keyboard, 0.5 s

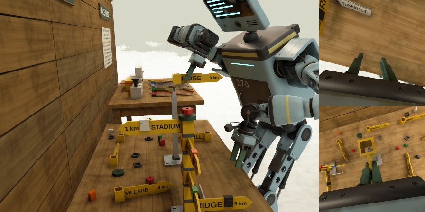R 118 197 1358, -50 87 -2, -4 0 100, 5. L 286 498 1083, -29 96 -3, -12 -1 99, 47. Base. Camera 610, -1 23 97, 100 4 0

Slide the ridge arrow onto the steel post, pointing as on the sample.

R> a13 f6 s2 l2 x5
